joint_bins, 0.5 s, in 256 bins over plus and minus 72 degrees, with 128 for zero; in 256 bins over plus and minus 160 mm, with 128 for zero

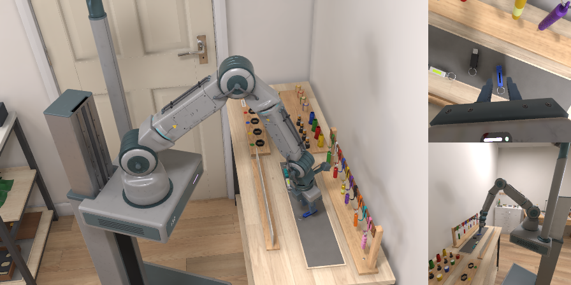R joints -24 48 -7 108 40 18 113, 553 186 50, 14 16 -98, 75 -66 0, 31. Torso joints 592. Base. Camera 685 -926 1218, -30 73 -62, 94 32 -7

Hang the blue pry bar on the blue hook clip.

130 133 131 126 130 124 125 71 128 128 128 128
